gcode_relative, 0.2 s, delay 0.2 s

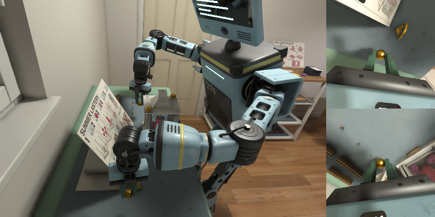R 465 -178 969, 1 0 -100, -80 61 -1, 25. L 611 372 956, 1 0 -100, -100 3 -1, 25. Base. Camera 668 771 1514, -30 -81 -51, -95 30 8

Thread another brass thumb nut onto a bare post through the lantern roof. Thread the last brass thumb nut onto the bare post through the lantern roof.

T1 G91 G1 X-0.8 Y7.2 Z23.4 A0.3 B0.3 C8.0 S12.5
T2 G91 G1 X-15.7 Y-17.3 Z10.6 A0.1 B0.2 C8.4 S12.8
